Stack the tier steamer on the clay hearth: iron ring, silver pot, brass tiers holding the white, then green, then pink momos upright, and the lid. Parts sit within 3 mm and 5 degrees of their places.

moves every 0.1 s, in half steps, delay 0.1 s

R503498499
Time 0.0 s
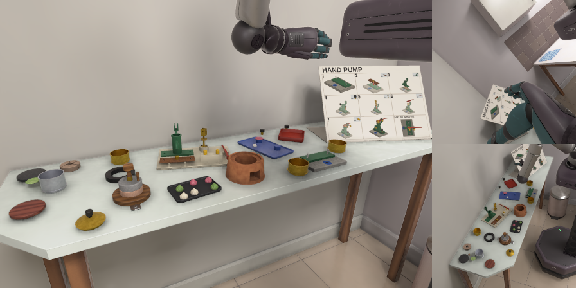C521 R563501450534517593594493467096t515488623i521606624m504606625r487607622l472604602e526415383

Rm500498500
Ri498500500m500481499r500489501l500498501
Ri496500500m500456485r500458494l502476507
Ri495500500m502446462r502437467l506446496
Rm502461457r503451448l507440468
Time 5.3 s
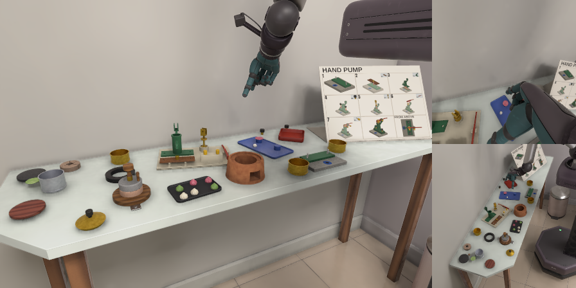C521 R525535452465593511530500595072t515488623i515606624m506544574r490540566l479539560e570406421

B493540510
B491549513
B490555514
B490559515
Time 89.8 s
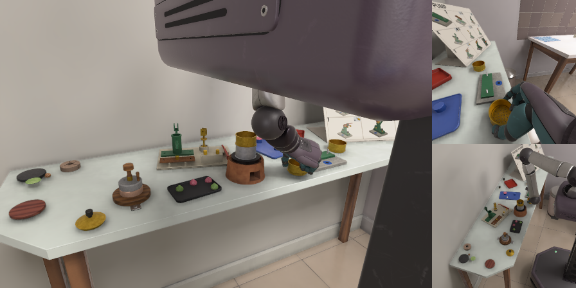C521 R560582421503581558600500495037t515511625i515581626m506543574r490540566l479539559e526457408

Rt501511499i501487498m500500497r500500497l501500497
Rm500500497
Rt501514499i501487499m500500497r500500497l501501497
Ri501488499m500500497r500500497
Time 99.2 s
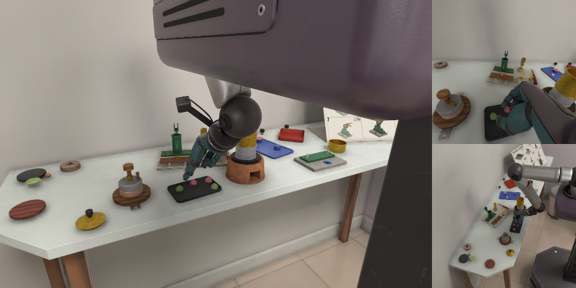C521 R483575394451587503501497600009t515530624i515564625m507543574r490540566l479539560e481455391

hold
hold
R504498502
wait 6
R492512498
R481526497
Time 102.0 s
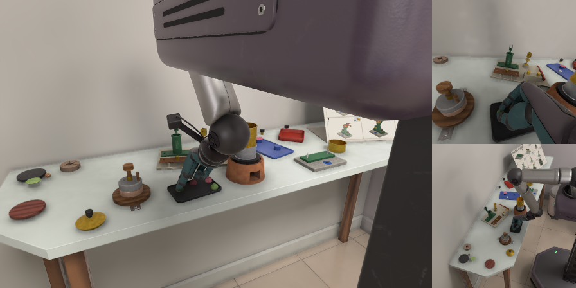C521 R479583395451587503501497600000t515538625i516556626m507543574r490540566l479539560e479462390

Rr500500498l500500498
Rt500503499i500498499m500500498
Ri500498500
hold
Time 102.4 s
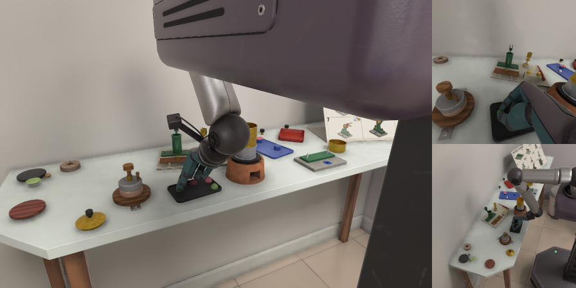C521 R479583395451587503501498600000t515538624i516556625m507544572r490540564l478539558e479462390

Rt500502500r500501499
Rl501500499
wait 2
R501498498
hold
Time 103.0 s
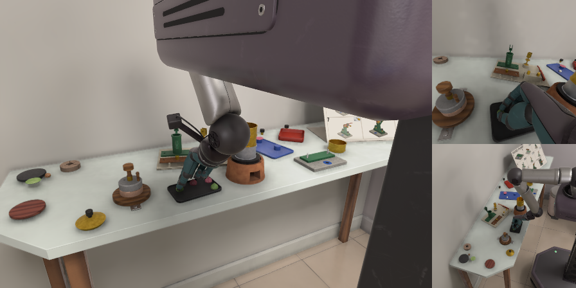C521 R479583395451587503501497600000t515538625i516556626m507544572r490541563l479539557e479462390

R501496498
Rt500503499i500497499
R502494501
R502488501
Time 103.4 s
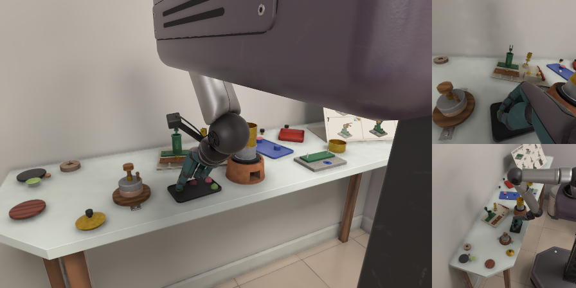C521 R478583395451587503501498600000t515538624i516556626m507544572r490541563l479539557e479461390

R505468503500498500500
R510444503500494500500
R522416509499488502500
R532396516499484502500e521398502
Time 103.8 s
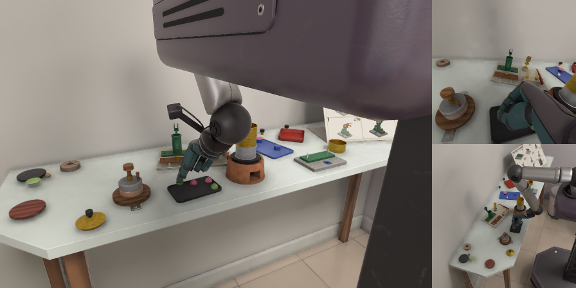C521 R479577395451587502499498600000t515538624i516556626m507544572r490541563l479539557e479457390

R543386521497484501500e530384497
R547384523498482499500
R552386526500482500500
R559390529500482500500
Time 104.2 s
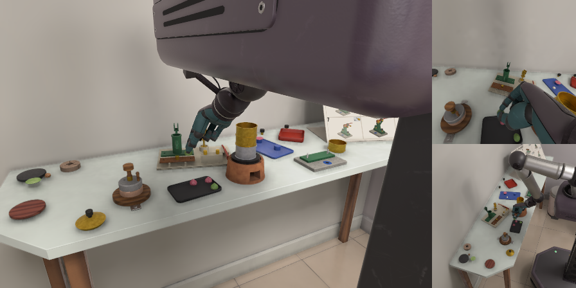C521 R486557399451587496489498599000t515538624i516556626m507544572r490541563l479539557e484438390

R571402538499480502500
R583418544497476501500e576422500
R598448551498474499500e574460517
R606474555498474499500e572494531
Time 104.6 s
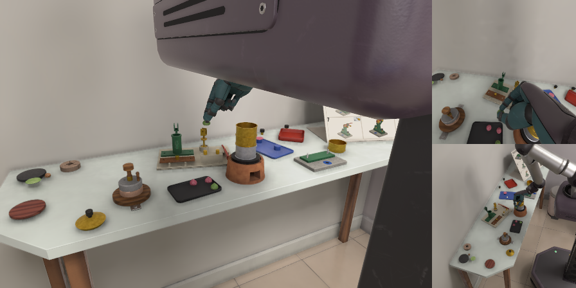C521 R498541405451587490477499597000t515538624i516556626m507544572r490541563l479539557e496420389

R612498558498476499500e574522544
R613510556498478499500e571538546
R599514547498482499500
R583514539500486500500
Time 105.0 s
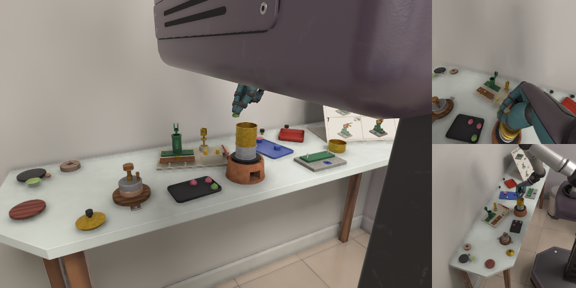C521 R517541416454587482463500593000t515538624i516556626m507544572r490541563l479539557e508421395

R560512528500490500500
R541508521500492500500
R522504509
hold
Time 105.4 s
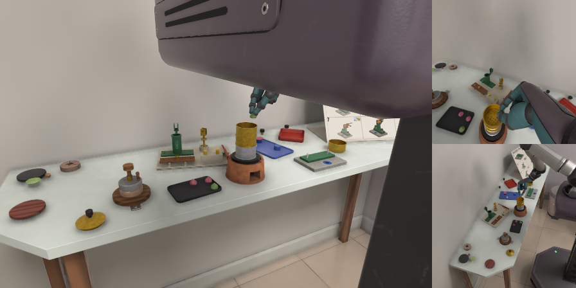C521 R527543421455587479458500591000t515538624i516556626m507544572r490541563l479539557e516427400

R503500499
hold
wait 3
R496500498
hold
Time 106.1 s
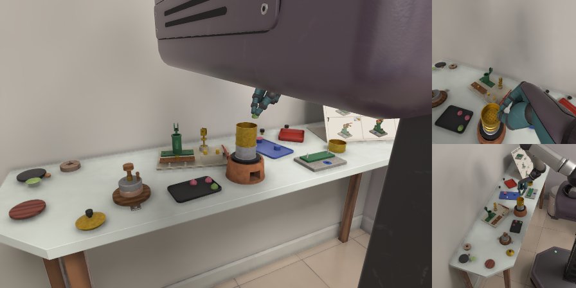C521 R528543421455587479457500590000t515538624i516556626m507544572r490541563l479539557e517427400

hold
hold
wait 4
R487508491
R470520483
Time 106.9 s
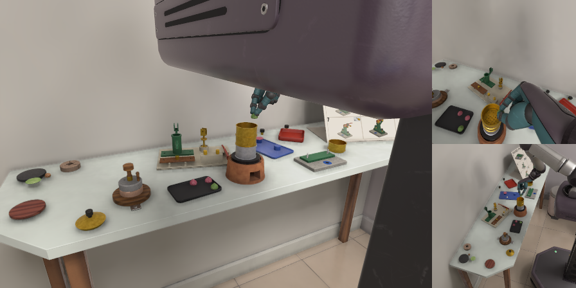C521 R527543421455587479457500590000t515538624i516556626m507544572r490541563l479539557e517427400

R459534479
R462542481
R474540485
R487532491
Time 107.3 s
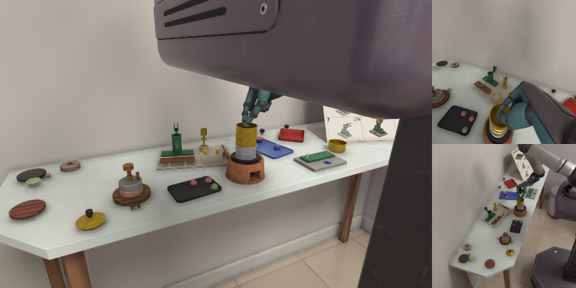C521 R521549418455587479457500590000t515538624i516556626m507544572r490541563l479539557e514430401

R496522496
R499516497e493520505
R501510498e494514504
hold
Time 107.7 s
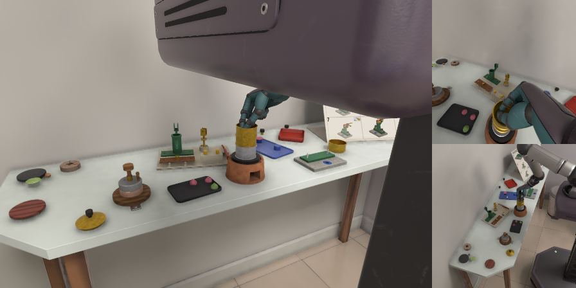C521 R520553417455587479457500590000t515538624i516556626m507544572r490541563l479539557e514434402

hold
hold
Rt500499500i500501500
hold
Rt501499500
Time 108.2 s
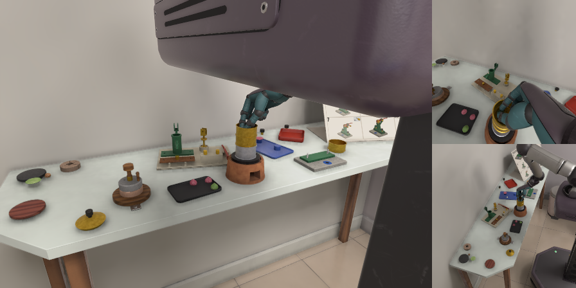C521 R520553417455587479457500590000t515538624i516556626m507544572r490541563l479539557e513435402

Rt500499500i500501500
hold
Rt499499500
hold
Ri500501500
Rt500499500
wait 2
R501494498i500501500
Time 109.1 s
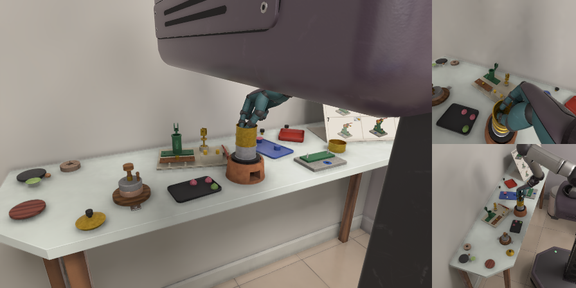C521 R520553417455587479457500590000t515535624i516558625m507544572r490541563l479539557e513435402

R499486497
R499464497
R496446494501500498500
R481446479508500488500
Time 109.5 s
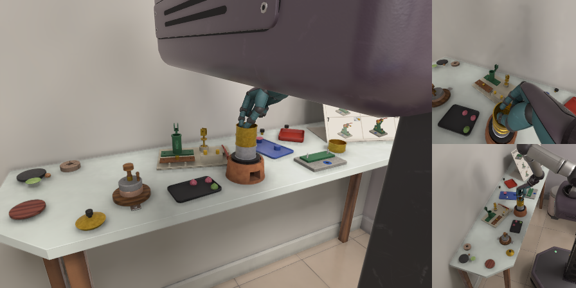C521 R519550417455587479457500590001t515535624i516558625m507544572r490541563l479539557e513433402

R462460461515502479500
R443478445521502468500e408446438
R437490437522502464500e394460431
R445504444521500462500e390480429
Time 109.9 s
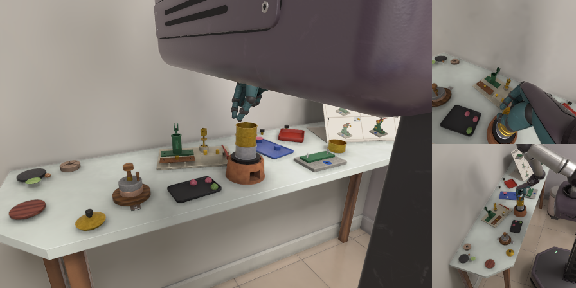C521 R513544411467594487458498591001t515535624i516559625m507544572r490541563l479539557e504422394

R458516454523500462500
R467534463524502461500
R470552467524502461500
R469574469524502461500
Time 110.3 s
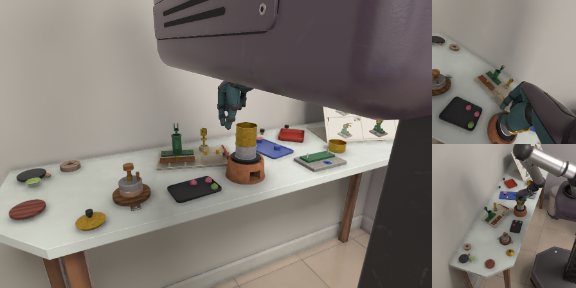C521 R506548404489599501458495590001t515535624i516559625m507544572r490541563l479539557e485421383

R473590469524502461500e373614419
R476594472524502461500e381626403
R479590476523502462500
R483576480523502467500
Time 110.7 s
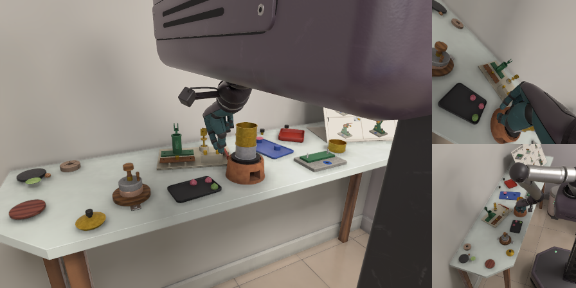C521 R502563400513598514457493590001t515535624i516559625m507544572r490541563l479539557e464438370

R487562485519502471500
R492546489514502480500
R495532493509502487500
R498518495
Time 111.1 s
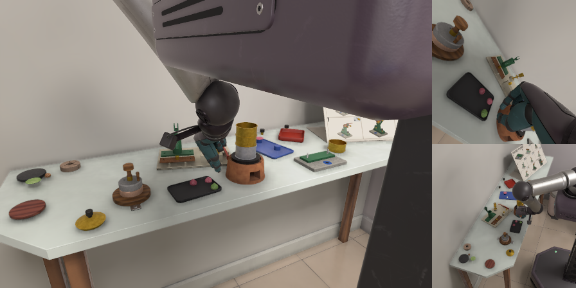C521 R500573398528593524456490589001t515535624i516559625m507544572r490541563l479539557e453454354

hold
R500500500501500498500
hold
hold
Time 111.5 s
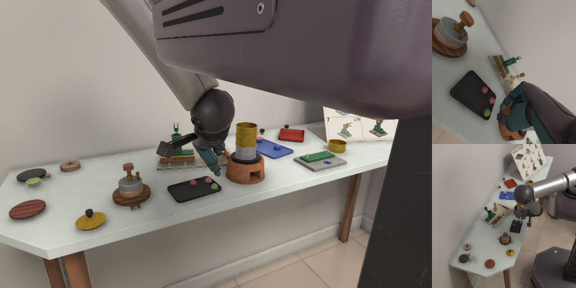C521 R500575397531592525456490589001t515535624i516559625m507544572r490541563l479539557e451456351

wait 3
R504500500
hold
hold
R504498500
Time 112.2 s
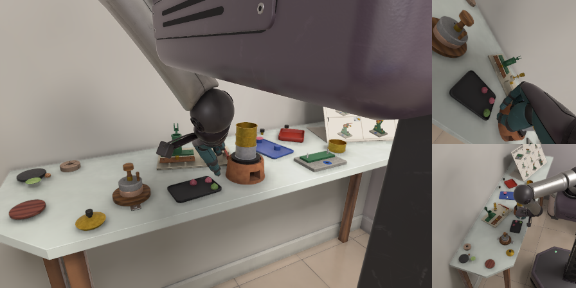C521 R500575398531592525456490589001t515535624i516559625m507544572r490541563l479539557e451456350

hold
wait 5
R500520496t500494500i499506500m500500502r500500502l500500502
R498540495
R498548495m500500502r500500502
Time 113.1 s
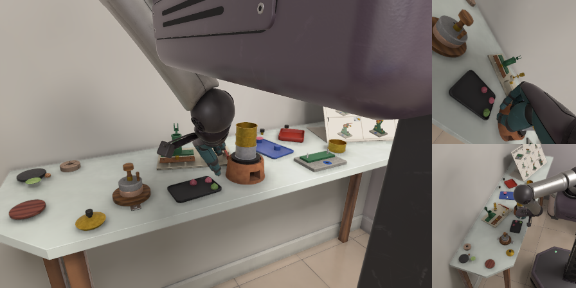C521 R500575398531592525456490589003t515534624i516560625m507544572r490541564l479539558e451457351

R497542496l500500501
R501526498
hold
R503502499
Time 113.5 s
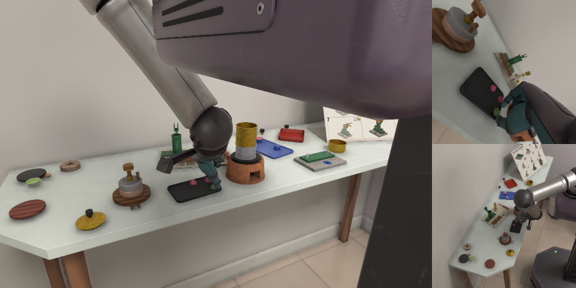C521 R499583397531592525456490589009t515530624i515564625m507544574r490541566l479539559e451464351

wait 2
Rt500505500i500495500
hold
R500498500t500505500i500494500
Rt500505500i500494500
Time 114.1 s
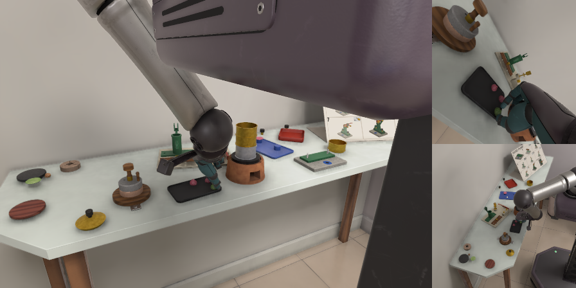C521 R499583397531592525456490589004t515533624i515561626m507544574r490541566l479539560e451464351

Rt500504500i501494500
Rt500505500i501494500
Rt501502499i501497499
Ri501497499m500500499r500500499l500500499
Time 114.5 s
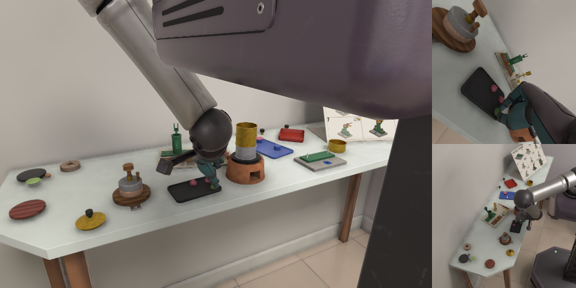C521 R499583397531592525456490589000t515537625i516556626m507544574r490541566l479539560e451464351

Rm500500498
Ri500500499r500500498l500500498
hold
hold
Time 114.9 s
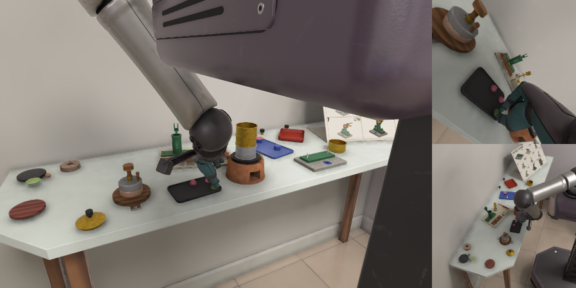C521 R499583397531592525456490589000t515535625i517552626m507544572r490541564l478539558e451464351

Rt501502500
Rt500501500r500500501l500500501
Rt500498500i500502501
Rt500496500i499505501
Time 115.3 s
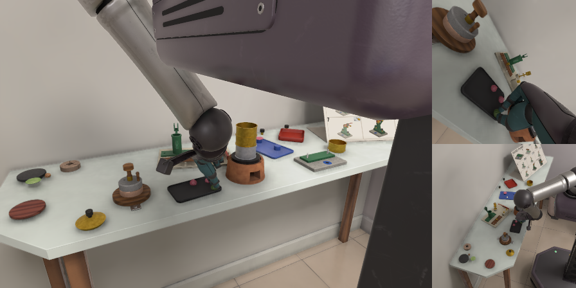C521 R499583397531592525456490589000t515534625i517551625m507544572r490541564l478539558e451464351

Rt500494500i498512501m500500501
Rt501495499i498516500r500500501
Rt500500499i498514500m500500502l501500501
Rt500505500i500502498
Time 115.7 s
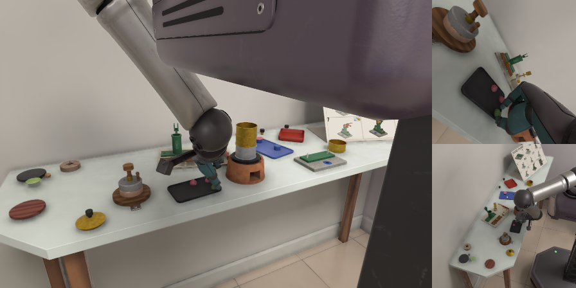C521 R499583397531592525456490589010t515528624i515562627m507544573r490541565l478539559e451464351

Ri501496499r500500501
Rt500503500
Ri500498500
hold
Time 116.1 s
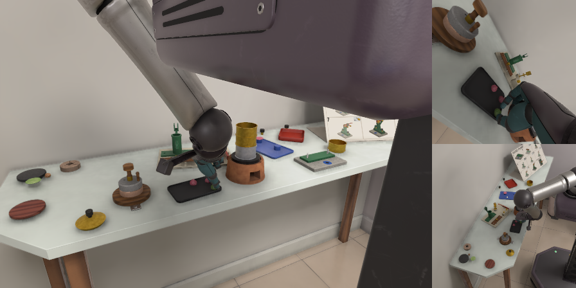C521 R499583397531592525456490589004t515533624i516561626m507544574r490541566l479539559e451464351

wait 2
Rt500504500i501494500
R504500500
Rt500504500i501494500
Rt500504500i500496500
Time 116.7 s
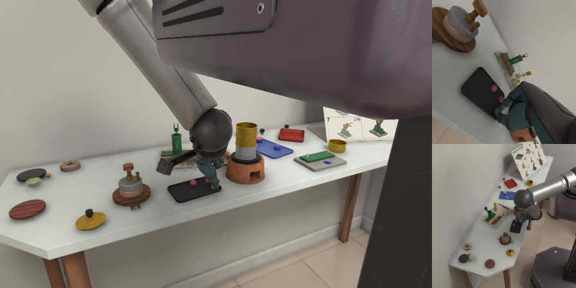C521 R499583397531592525456490589000t515536624i516556626m507544574r490541566l479539559e451464351

Rt500502499i500497498m500500499r500500499
Ri500497498m500500498l500500499
R503500499r500500498
Rl500500498
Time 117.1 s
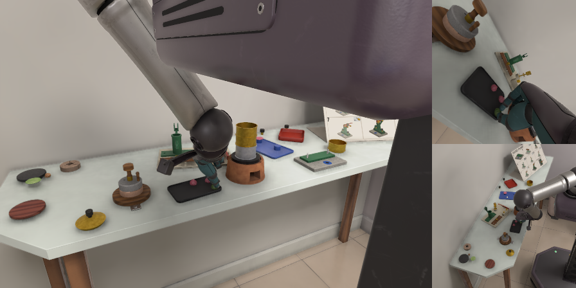C521 R499583397531592525456490589000t515536624i516555625m507544573r490541565l479539559e451464351

Rm500500499
hold
hold
R503498499
hold
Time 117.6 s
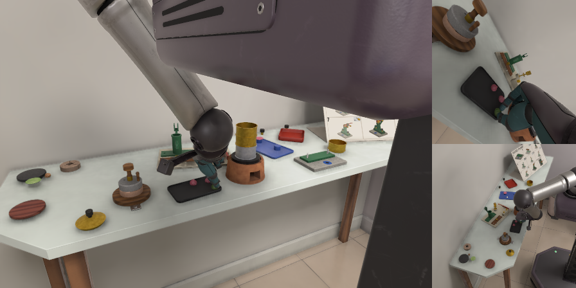C521 R499583397531592525456490589000t515536624i516555625m507544572r490541564l479539557e451464351

R503496499
hold
R503494499t501502500i500498500
R503488499
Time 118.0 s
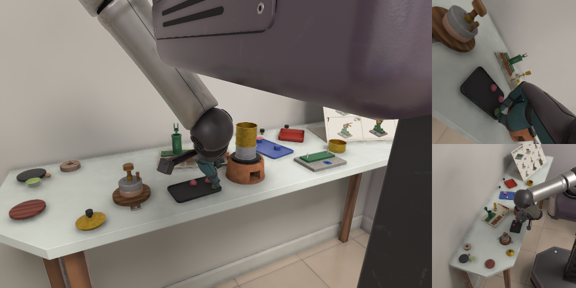C521 R499583397531592525456490589000t515536624i516555625m507544572r490541564l479539557e451464351

R504464502
R506438505t500503499
R513408511498500499500i500497499
R520386514496502498500
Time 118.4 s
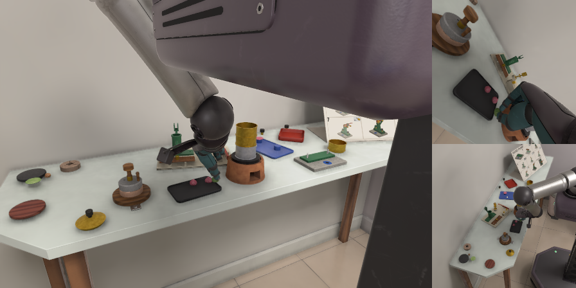C521 R500576398531592525456490589000t515538624i516554626m507544572r490541564l479539557e451459351

R526374520495502497500r500500499e527364509
R531372522t500502501i500498500m499500503r500500502l500500502e537358507
R531392522496500498500e542380510
R521434515t500503500m500500502e530426506
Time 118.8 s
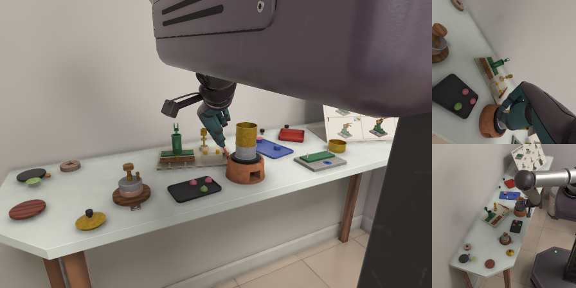C521 R504555401532592523456493590000t515539624i516552626m506543573r490540565l479539558e455437353

R513472506498500499500i500497499e514468503
Rm500500498r500500499l500500499
hold
Rm500500498r500500498
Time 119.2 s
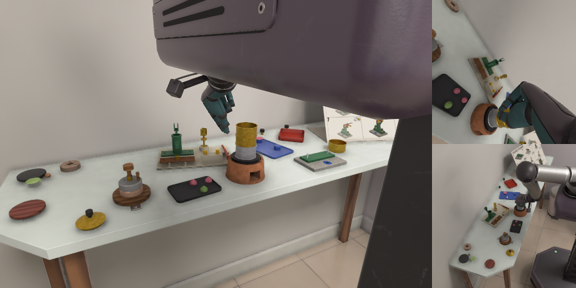C521 R505549403533592522456494590000t515540625i517552625m506544573r490541565l478539559e459428354

R501504498500502500500l501500499
R493520492502510501500t500498499i500502500r499500500l501500500
R482538487502518501500t500493500i499509500m500500502r500500502l500500501
R472560479504528502500t500490500i499512500r500500502l500500502
R465574476504534502500
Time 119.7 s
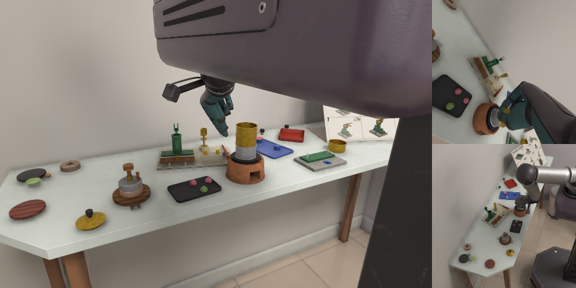C521 R504552402534592521461494592000t515537624i516554625m506544572r490540565l479539558e457431351

R463582470504540502500i499505500
R463580470504538502500
R469570473504534502500
R475556479502526501500
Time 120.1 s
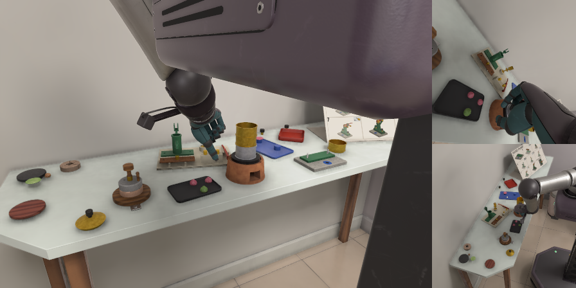C521 R498565397537592515481491598009t515530624i515564625m506544574r490541566l479539560e450443339

R483540485502520501500
R487528489502514501500e492538453
Re496524469
hold
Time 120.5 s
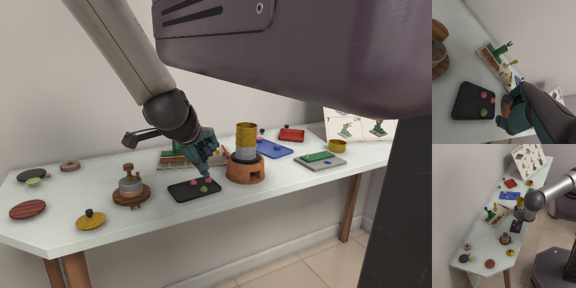C521 R494574394538592511495490599009t515529624i515564625m506544574r490541566l479539560e447453329

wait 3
R503500499
hold
hold
R500520500
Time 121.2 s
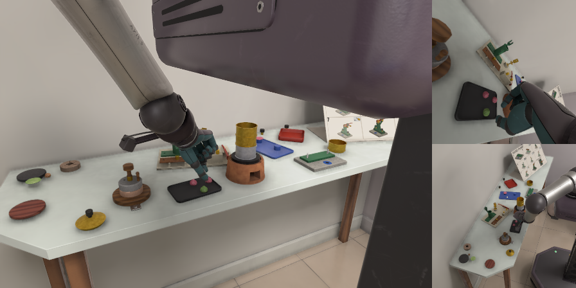C521 R494575394539592511496489599009t515529624i515564625m506544574r490541566l479539560e447454327

R497540501
R496548500
R498542499
hold
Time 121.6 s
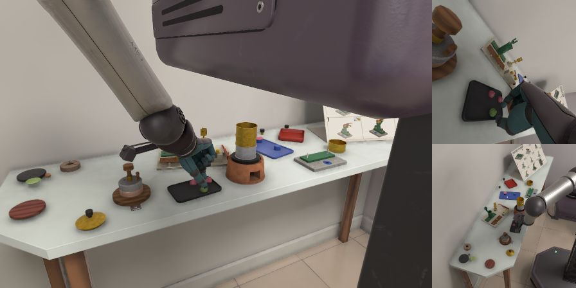C521 R493581394539592511496489599009t515529624i515564625m506544574r490541566l479539560e446459327

R501512498
hold
R503500499
hold
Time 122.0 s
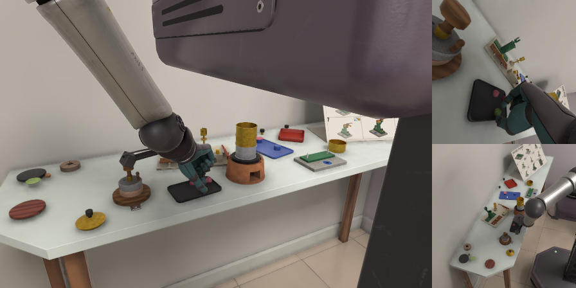C521 R493583394539592511496489599009t515529624i515564625m506544574r490541566l479539560e446462328

hold
Rt500505500i501496500
hold
Rt500505500i500495500
Rt500504500i500496500
Rt500504500i500495500
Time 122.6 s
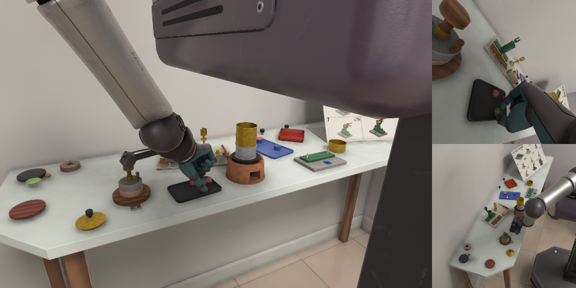C521 R493583394539592511496489599003t515534624i516560625m506544574r490541566l479539560e446462328

R503498499t500504500i501495500
Ri500499500
Rt500502499i500498499m500500499r500500499l500500499
Rm500500498
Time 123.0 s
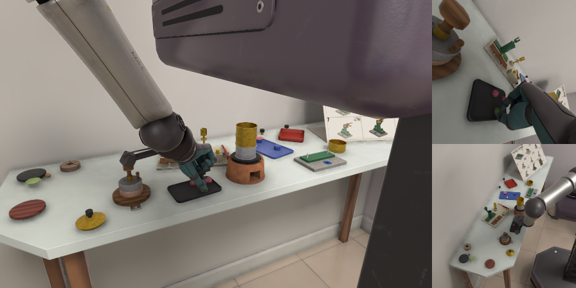C521 R493583394539592511496489599000t515537625i516556626m506544574r490541566l479539560e446462328

Rt500503499i501496499r500500498l500500498
hold
Rm500500499
hold
